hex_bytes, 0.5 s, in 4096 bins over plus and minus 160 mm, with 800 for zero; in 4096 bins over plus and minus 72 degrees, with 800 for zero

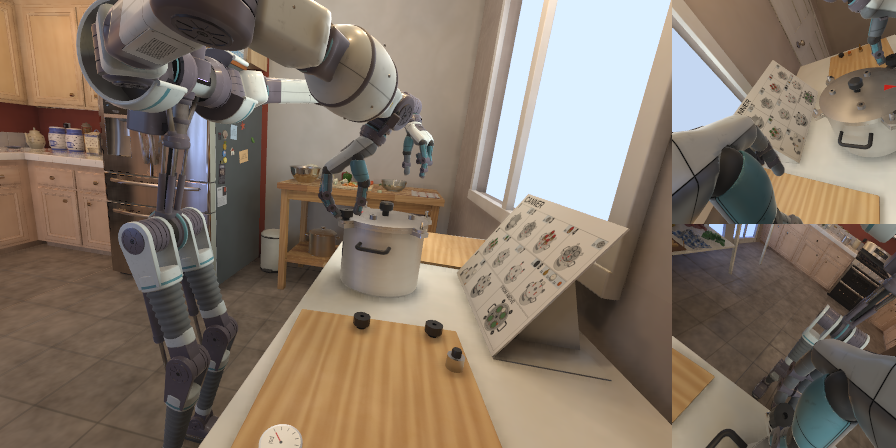R 37 144 758, 16 99 -3, -98 16 10, 27, tips 20 33 153, 34 81 155, 9 81 155. L 275 63 1115, -1 100 0, -45 0 89, 37, tips 21 -19 154, 21 -97 155, 9 -55 93. Base. Camera 1213, 2 24 97, 100 -8 0

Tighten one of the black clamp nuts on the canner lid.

7FA8068077F58FCDA2EC38138D37CE7F27B17E97F178E7DC800800800800800800B1C800800800800800800800800800800800800
